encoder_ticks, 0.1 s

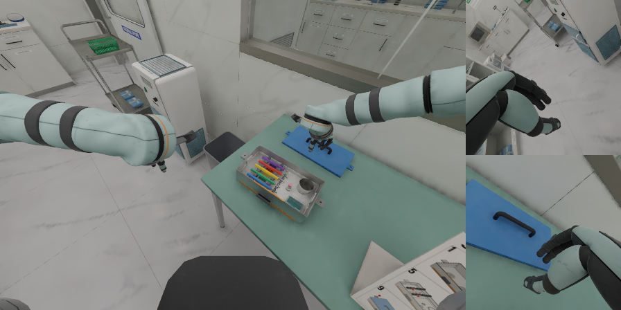R joints 111 57 -127 98 -128 84 -70, 537 -321 129, 0 0 -100, 37 -93 0, 33, tips 13 16 105, 18 62 106, 3 62 105. L joints 95 65 -79 139 129 -142 -163, 386 205 226, 0 0 -100, -64 -76 0, 24, tips 12 -21 105, 18 -57 105, 4 -57 105. Torso joints 242. Base. Head 0 44. Camera 141 1 581, 62 0 -78, 0 -100 0
3314,2700,606,3168,589,2999,1256,33,13,16,105,18,62,106,3,62,105,3130,2789,1151,3631,3513,431,193,24,12,-21,105,18,-57,105,4,-57,105,242,0,0,2048,2049,2549

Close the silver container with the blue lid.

3286,2704,608,3113,587,2944,1206,33,13,16,105,18,62,106,3,62,105,3130,2788,1151,3629,3513,431,192,23,12,-21,105,18,-57,105,4,-57,105,242,0,0,2048,2049,2549
